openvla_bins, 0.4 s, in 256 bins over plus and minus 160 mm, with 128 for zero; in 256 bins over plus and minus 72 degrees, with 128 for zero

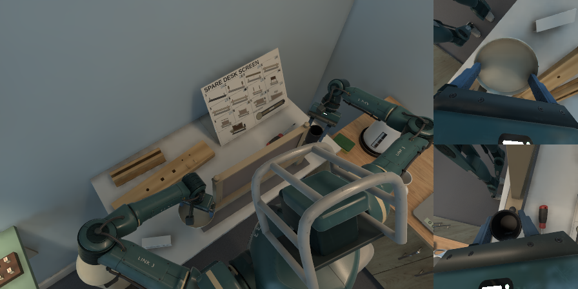R 384 -37 1205, -28 82 51, -85 -45 26, 53. L -71 227 1080, 0 51 86, -93 -31 18, 103. Base. Camera 1220, 0 -51 -86

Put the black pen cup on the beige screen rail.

128 132 134 128 128 128 99 128 132 135 128 128 128 245 128 128 128
